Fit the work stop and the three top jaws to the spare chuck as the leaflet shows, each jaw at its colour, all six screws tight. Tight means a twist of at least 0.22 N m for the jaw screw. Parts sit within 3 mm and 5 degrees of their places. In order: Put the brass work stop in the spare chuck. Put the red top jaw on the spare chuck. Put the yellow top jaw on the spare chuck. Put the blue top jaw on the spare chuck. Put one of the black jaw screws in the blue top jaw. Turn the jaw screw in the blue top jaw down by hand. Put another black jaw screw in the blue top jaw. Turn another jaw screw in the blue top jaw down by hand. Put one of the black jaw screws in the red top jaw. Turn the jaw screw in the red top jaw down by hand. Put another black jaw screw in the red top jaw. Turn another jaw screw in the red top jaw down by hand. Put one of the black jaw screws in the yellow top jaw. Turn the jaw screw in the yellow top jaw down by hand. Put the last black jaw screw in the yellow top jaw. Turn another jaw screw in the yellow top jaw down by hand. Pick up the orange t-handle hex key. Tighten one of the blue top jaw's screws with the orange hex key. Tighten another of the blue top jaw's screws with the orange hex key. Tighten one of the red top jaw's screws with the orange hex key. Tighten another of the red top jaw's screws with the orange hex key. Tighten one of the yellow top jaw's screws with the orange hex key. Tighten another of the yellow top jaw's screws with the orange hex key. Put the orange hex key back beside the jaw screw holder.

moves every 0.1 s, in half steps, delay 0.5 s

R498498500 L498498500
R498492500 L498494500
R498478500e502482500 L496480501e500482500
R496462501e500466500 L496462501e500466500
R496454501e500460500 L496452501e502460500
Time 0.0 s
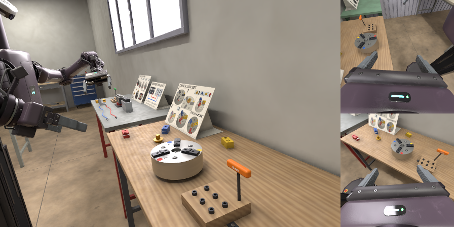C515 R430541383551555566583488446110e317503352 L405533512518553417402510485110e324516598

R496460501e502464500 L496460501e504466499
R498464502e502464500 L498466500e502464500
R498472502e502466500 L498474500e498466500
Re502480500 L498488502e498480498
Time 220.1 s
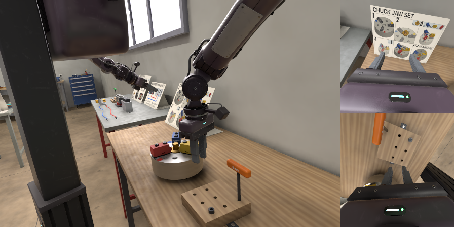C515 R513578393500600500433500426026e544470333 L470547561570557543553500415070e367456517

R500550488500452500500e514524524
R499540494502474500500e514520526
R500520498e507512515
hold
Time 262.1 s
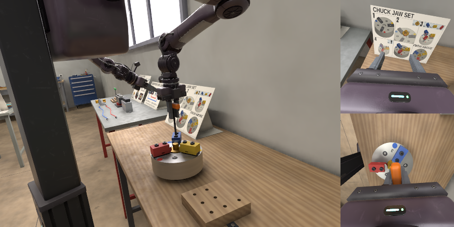C515 R497563460500600500586500550017e543467409 L470547561570557544553500415070e366456517

R499500496500610500500e499496504
R499500496500610500500e498502502
R499500496500610500500e498500502
R499500496500612502500e500500500
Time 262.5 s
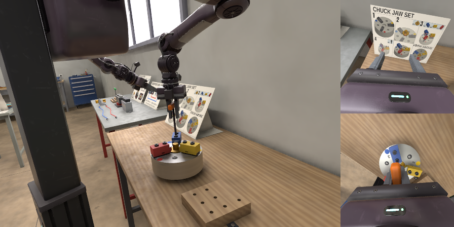C515 R497563459500600501592500460017e543467409 L470547561570557543553500415070e366456517

R499500496500612502500e498500502
R499500496500606500500e498508500
R499500496500586500500e497500505
R499500496500562500500e501490504
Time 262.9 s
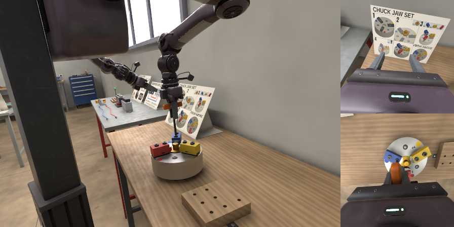C515 R497563459500600501541500409017e543467409 L470547561570557544553500415070e366456517

R499500496500536500500
hold
R499500496500506500500
hold
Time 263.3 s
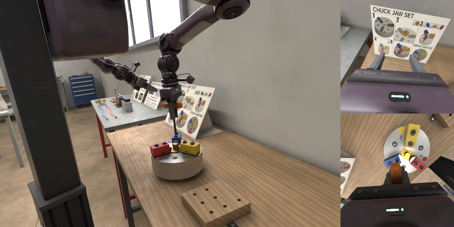C515 R497563459500600501460501408017e543467409 L470547561570557543553500415070e366456517

R499500496500502500500
R499500496500492500500
R499500496500484500500
R499496496500486500500
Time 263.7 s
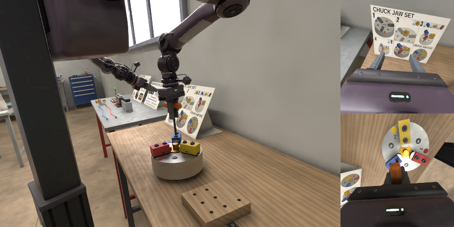C515 R497563459500600500436500423017e543466409 L470547561570557543553500415070e366456517

R499492496
R499484496
R499478496
R499484496
hold
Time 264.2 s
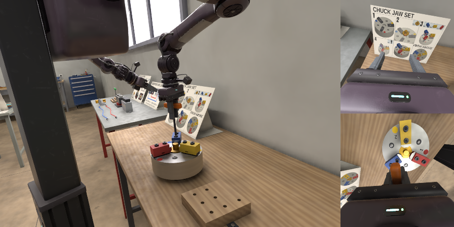C515 R496563459500600501441501419017e543466409 L470547561570557544553500415070e366456517

hold
hold
R500498498
R500498498500498500500
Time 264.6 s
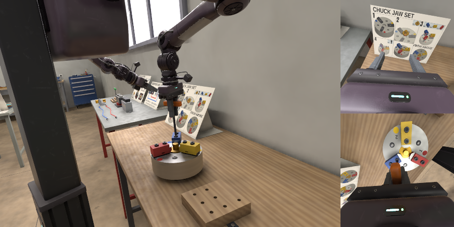C515 R496561459500600500443500418017e543464409 L470547561570557543553500415070e366456517

R500496498500486500500
R500496498500472500500
R500494498502454500500
R500492498502436500500
R500490498500418500500e496468513
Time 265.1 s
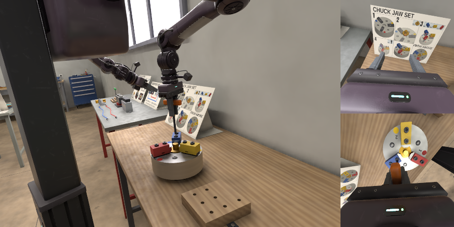C515 R496560459500600500443500418017e544464409 L470547561570557543553500415070e366456517

R500490500500406500500
R500490502500400500500
R501490504500398500500
R501490504500396500500e487466518
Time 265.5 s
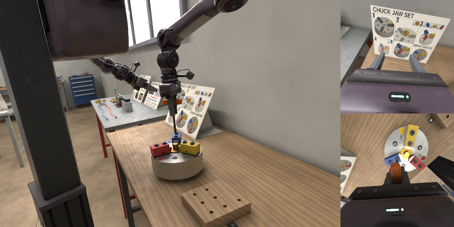C515 R496559459500600501467501405017e543462410 L470547561570557543553500415070e366456517

R501492506502396500500e488462516
R501494506502396500500e483466519
R501494506500396500500
R501496506500396500500
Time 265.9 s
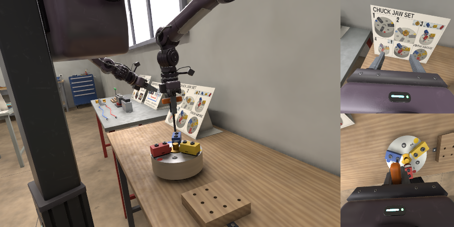C515 R496558460500600500537500407017e543456412 L470547561570557544553500415070e366456517

R499496508502396500500
R501496506502398500500e475464520
R501496506500398500500
R501498508500396500500
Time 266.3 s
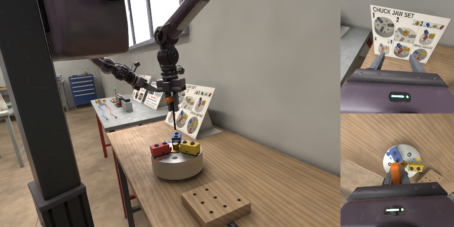C515 R497557462500600500588500453017e540448416 L470547561570557543553500415070e366456517

R501498508502396500500
R501498508502398500500
R499498506500400498500
R499498504500412498500e482492513
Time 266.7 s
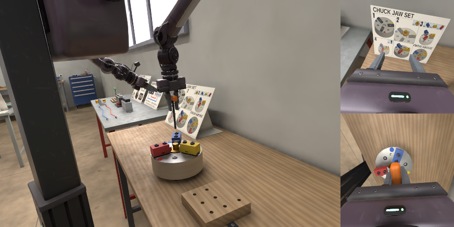C515 R497556464500600500592500538017e536440419 L470547561570557544553500415070e366456517

R501500504500428500500
R500506502500450500500e501512504
R502510500500470500500e507526503
R502508498500486500500e506520501
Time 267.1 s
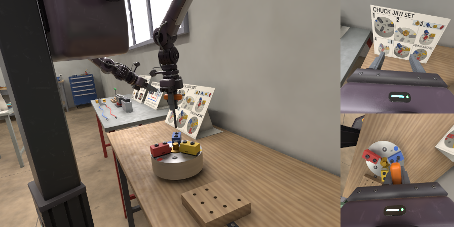C515 R497556467500600501539499592017e530434423 L470547561570557544553500415070e366456517

R500502498
hold
hold
R499508496
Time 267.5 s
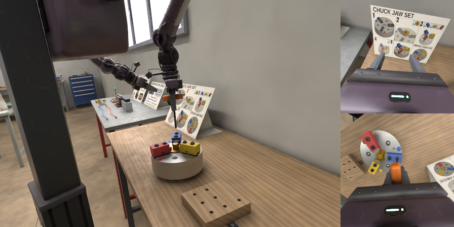C515 R497557468500600500491500600017e528433425 L470547561570557543553500415070e366456517

R499518496
R499518496
R499514496
R500510498
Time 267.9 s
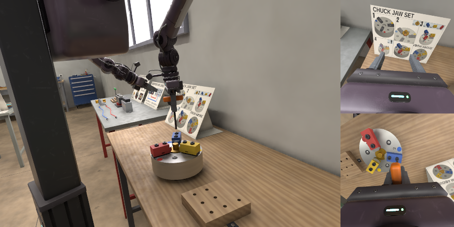C515 R497558468500600500488500599017e529435425 L470547561570557544553500415070e366456517

R499508496
R499504496
hold
hold
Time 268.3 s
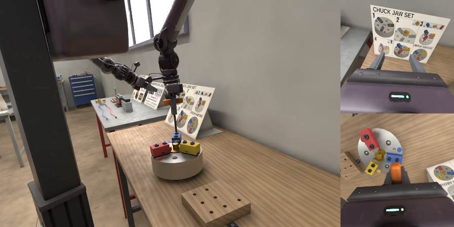C515 R497561468500600500488500599017e529437426 L470547561570557543553500415070e366456517

R500500498500548502500
R500500498500594502500
R500500498500608502500
R499500496500610502500
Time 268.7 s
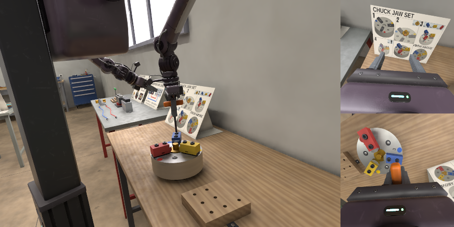C515 R497563468500600500488500599017e528439426 L470547561570557543553500415070e366456517

R499500496500612502500
R499500496500612502500
R499500496500610500500
R499500496500610500500e509534490
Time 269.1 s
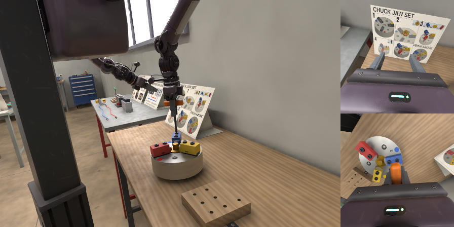C515 R497563468500600500522500597017e531442425 L470547561570557544553500415070e366456517

R499500496500610502500
R499500496500610502500
R499500496500612502500
R499500496500612502500
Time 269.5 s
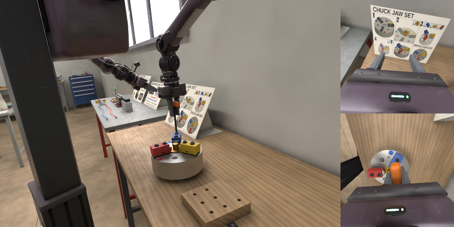C515 R497563468500600500588500548017e536451420 L470547561570557543553500415070e366456517

R497500496500610502500
R497500496500610500500e499528492
R497500496500610502500e497516496
R499500496500610502500e500506498
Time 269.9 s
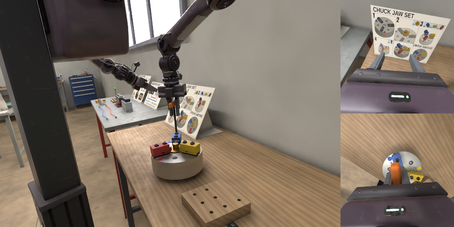C515 R497563468500600500591500458017e539459417 L470547561570557544553500415070e366456517

R497500496500612502500e498508500
R497500496500608502500e496506503
R497500496500586502500
R497500496500562502500e498502502
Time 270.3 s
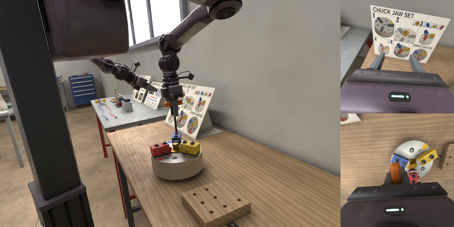C515 R497563468501600500529500404017e540466414 L470547561570557543553500415070e366456517

R497500496500536502500
hold
hold
hold
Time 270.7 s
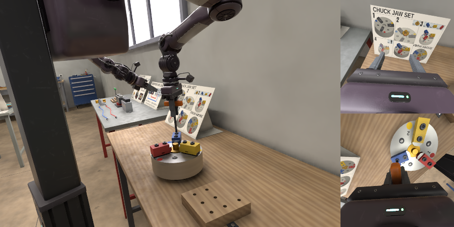C515 R497563468501600500451501413017e540467414 L470547561570557543553500415070e366456517

R497500496500492500500
R499500496500484500500
R499498496500486502500
R499492496
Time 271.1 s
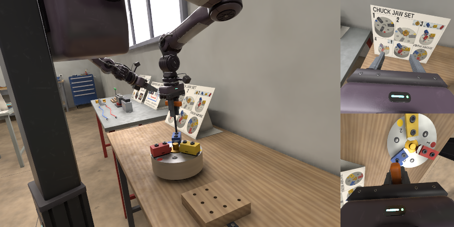C515 R497563468500600500434500425017e540467414 L470547561570557544553500415070e366456517

R499482496
R497476496
R500484498
R502494498
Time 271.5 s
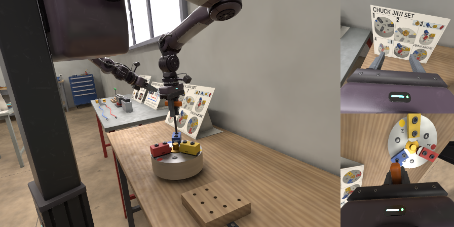C515 R497563468501600500439501421017e540467414 L470547561570557544553500415070e366456517

hold
hold
R499496494500486498500
R497492492500468498500
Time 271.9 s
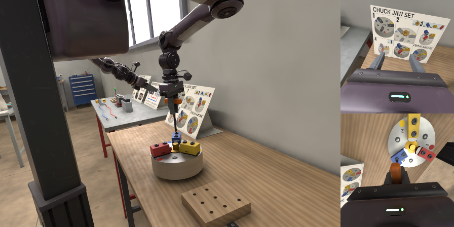C515 R497560468499600500441500420017e540466413 L470547561570557544553500415070e366456517

R494490491500448500500e499478506
R494488487500430500500e501468506
R493484483502414500500
R492486479500402500500
R490488477500394500500
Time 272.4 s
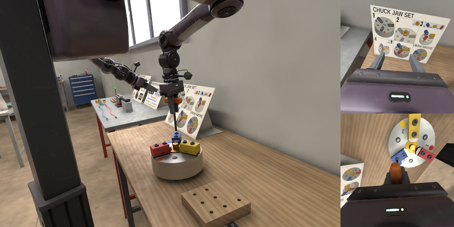C515 R497560467500600500444500417017e540465414 L470547561570557543553500415070e366456517

R488492476500392500500
R488496476500392500500e495464509
R488498474500392500500e493462509
R487498472500392500500
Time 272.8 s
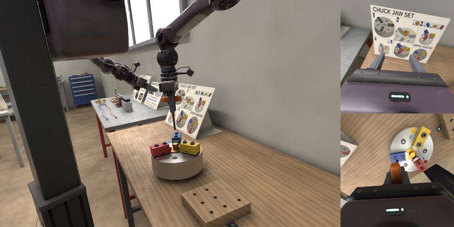C515 R496558466500600500483500402017e541459414 L470547561570557543553500415070e366456517

R487498472500394500500
R488498474500392500500
R488498474500392500500
R488498474500392500500e486464510
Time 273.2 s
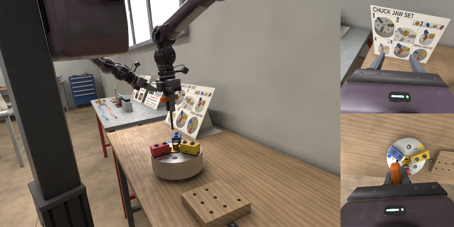C515 R494556461500600500559500419017e540452415 L470547561570557544553500415070e366456517

R488498474500392500500e482462513
R487498472500392500500e484466511
R487498472500394500500e482468511
R488498474500394500500e480470511
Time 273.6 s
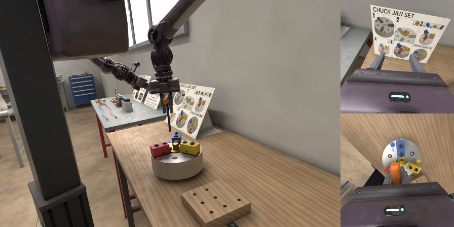C515 R491556455500600500600500498017e539445417 L470547561570557544553500415070e366456517

R488498476500396500500e476470514
R490498477500406500500
R491500479500420500500
R493506485500446500500
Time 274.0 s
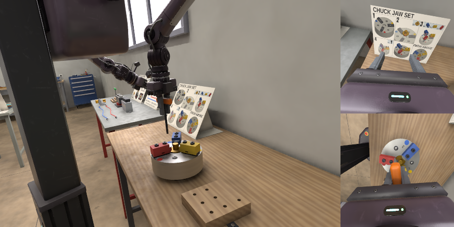C515 R488556450500600500570500572017e535438420 L470547561570557544553500415070e366456517

R496512490500468500500
R499510494
R499502496500496500500
R499498496
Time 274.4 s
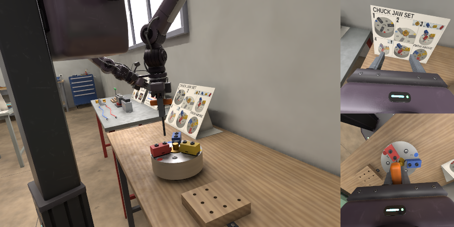C515 R486556445500600500500500600017e530431422 L470547561570557544553500415070e367456517

hold
R499500496
R499508496
R501516496e508524501
